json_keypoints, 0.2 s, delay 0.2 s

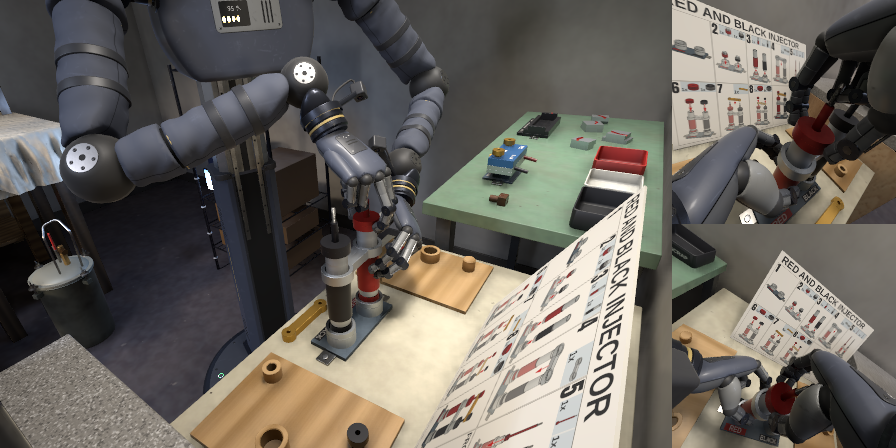R 424 45 192, 0 0 -100, 96 27 0, 38, tips 13 20 124, 24 73 125, 7 74 126, -10 43 56, -22 42 51. L 426 47 105, 7 -82 -57, -100 -8 0, 30, tips 15 -24 124, 24 -68 126, 7 -69 125, -10 -43 56, -22 -41 51. Base. Camera 883 -253 475, -78 41 -47, 49 87 -6
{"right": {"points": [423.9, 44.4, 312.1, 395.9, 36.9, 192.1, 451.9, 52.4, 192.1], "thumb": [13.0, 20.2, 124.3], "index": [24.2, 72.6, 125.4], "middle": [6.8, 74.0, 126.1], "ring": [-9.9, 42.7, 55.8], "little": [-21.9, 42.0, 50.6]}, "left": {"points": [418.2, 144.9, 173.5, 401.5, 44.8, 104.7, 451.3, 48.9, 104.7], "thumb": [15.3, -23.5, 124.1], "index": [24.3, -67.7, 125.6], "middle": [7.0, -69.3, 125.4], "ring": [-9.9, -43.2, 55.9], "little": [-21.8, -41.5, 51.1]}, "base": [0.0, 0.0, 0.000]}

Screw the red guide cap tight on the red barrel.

{"right": {"points": [425.0, 42.7, 312.7, 399.1, 20.3, 192.7, 451.2, 64.8, 192.7], "thumb": [13.3, 15.2, 123.9], "index": [24.2, 77.8, 125.4], "middle": [6.7, 78.8, 125.9], "ring": [-9.9, 40.7, 59.8], "little": [-21.4, 40.5, 53.6]}, "left": {"points": [417.5, 146.0, 170.8, 408.5, 46.8, 101.7, 443.4, 49.9, 101.6], "thumb": [18.1, -52.1, 115.1], "index": [21.3, -51.7, 120.6], "middle": [6.0, -54.5, 119.5], "ring": [-10.3, -42.8, 56.0], "little": [-21.3, -40.8, 51.4]}}
